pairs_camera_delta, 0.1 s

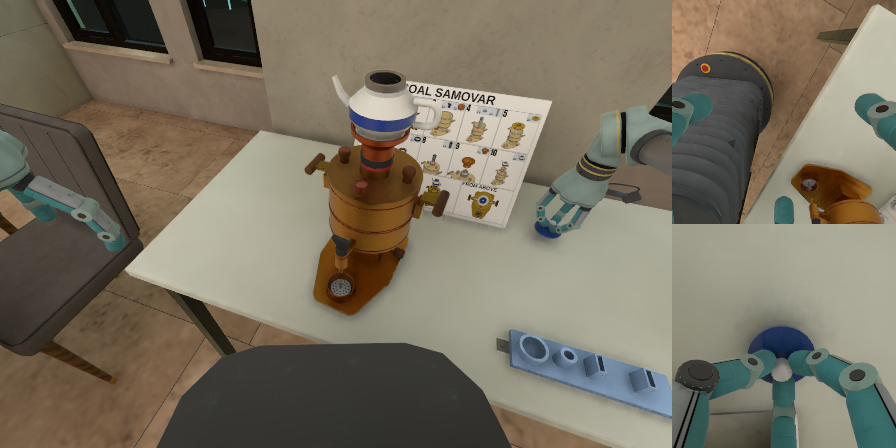R 509 -2 708, 0 67 74, -80 44 -40, 10, tips 0 -15 146, 11 6 146, -10 6 146. L -317 25 331, 0 67 74, -60 -59 54, 118, tips 0 67 147, 58 -34 147, -58 -33 147. Base. Camera 570, 0 -67 -74

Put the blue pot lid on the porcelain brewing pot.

R: position x=-19 y=-30 z=-37 rotation rx=+0.0 ry=+0.0 rz=+0.0 grip=-10 thumb thumb_x=+0 thumb_y=+11 thumb_z=-5 index index_x=-13 index_y=-8 index_z=-9 middle middle_x=+15 middle_y=-8 middle_z=-9 | L: position x=+0 y=+1 z=-1 rotation rx=+0.0 ry=+0.0 rz=+0.0 grip=+1 thumb thumb_x=+0 thumb_y=+1 thumb_z=+0 index index_x=-1 index_y=+0 index_z=+0 middle middle_x=+0 middle_y=+0 middle_z=+0 | base forward=+0 left=+0 turn_left=+0.0
